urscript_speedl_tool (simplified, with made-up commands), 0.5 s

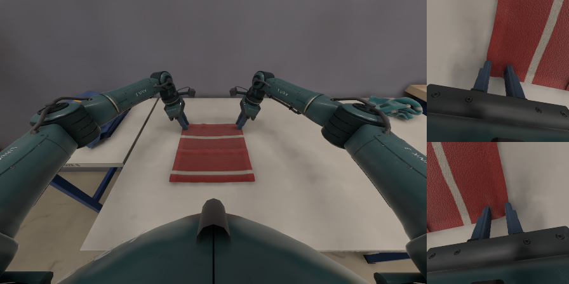R 117 411 513, -30 96 -1, 0 1 100, 25. L -127 412 510, 28 96 0, 0 0 -100, 25. Base. Head 0 46. Camera 1249, 0 72 70, 100 0 0

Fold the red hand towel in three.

right: speedl(in_tool([0.000, -0.010, 0.001, 0.00, 0.00, 0.00]), a=5)
right: rq_move(228)
left: speedl(in_tool([0.001, 0.011, 0.000, 0.00, 0.01, 0.00]), a=5)
left: rq_move(223)
set_base([0.000, 0.000, 0.000])
set_head([0.00, 0.00])
